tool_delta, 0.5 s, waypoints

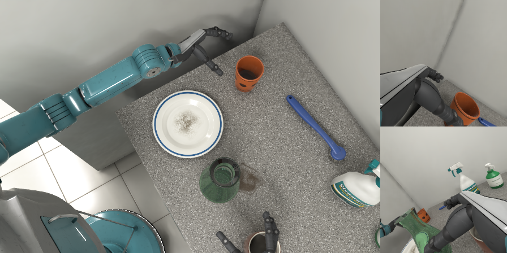R 125 906 29, -35 23 91, 93 0 36, 96, tips 15 -12 123, 21 106 124, 4 106 126. L 94 949 499, 88 43 -21, -23 0 -97, 96, tips 15 12 123, 21 -106 124, 4 -107 125. Camera 1082, 0 96 29, 100 0 0

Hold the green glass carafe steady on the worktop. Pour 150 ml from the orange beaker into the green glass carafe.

done
